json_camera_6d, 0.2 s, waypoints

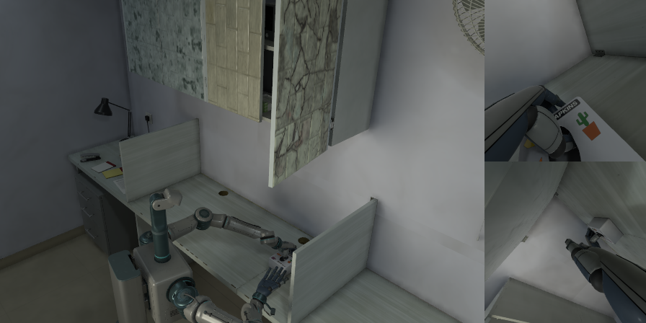R 154 474 1915, 29 -96 -6, 44 7 89, 26, tips 55 104 74, 27 140 92, 4 151 96, -17 142 92, -40 121 80. L 262 519 2268, 22 91 35, -81 37 -46, 36, tips 16 -25 122, 21 -88 123, 4 -63 123, -12 -61 120, -27 -66 108. Camera 1517, 1 -89 -46
{"right": {"position": [0.154, 0.474, 1.915], "rotation": [0.849, 0.286, -0.444, 0.443, 0.073, 0.894], "gripper": 0.026, "thumb": [0.055, 0.104, 0.074], "index": [0.027, 0.140, 0.092], "middle": [0.004, 0.151, 0.096], "ring": [-0.017, 0.142, 0.092], "little": [-0.040, 0.121, 0.080]}, "left": {"position": [0.262, 0.519, 2.268], "rotation": [0.548, 0.181, -0.816, -0.806, 0.375, -0.458], "gripper": 0.036, "thumb": [0.016, -0.025, 0.122], "index": [0.021, -0.088, 0.123], "middle": [0.004, -0.063, 0.123], "ring": [-0.012, -0.061, 0.120], "little": [-0.027, -0.066, 0.108]}}

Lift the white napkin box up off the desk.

{"right": {"position": [0.155, 0.475, 1.916], "rotation": [0.849, 0.287, -0.444, 0.442, 0.074, 0.894], "gripper": 0.026, "thumb": [0.056, 0.104, 0.074], "index": [0.027, 0.140, 0.092], "middle": [0.004, 0.151, 0.096], "ring": [-0.017, 0.142, 0.092], "little": [-0.040, 0.121, 0.080]}, "left": {"position": [0.263, 0.523, 2.272], "rotation": [0.550, 0.182, -0.815, -0.805, 0.376, -0.460], "gripper": 0.037, "thumb": [0.015, -0.022, 0.123], "index": [0.021, -0.089, 0.123], "middle": [0.004, -0.058, 0.123], "ring": [-0.012, -0.055, 0.120], "little": [-0.027, -0.061, 0.108]}}
